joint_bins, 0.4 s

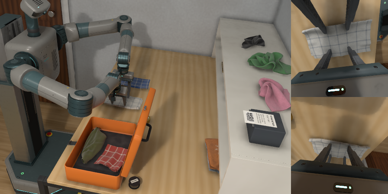R joints 92 28 -102 114 -92 52 -4, 523 33 32, 1 45 -89, -100 0 0, 68. L joints 99 33 -107 116 91 -75 -8, 523 123 27, 0 -2 -100, -100 1 0, 68. Torso joints 589. Base. Camera 871 -1343 1068, -11 81 -57, 98 18 6

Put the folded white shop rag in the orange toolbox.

128 127 125 127 126 125 128 136 126 127 127 127 125 129 128 135 129 128 128 128
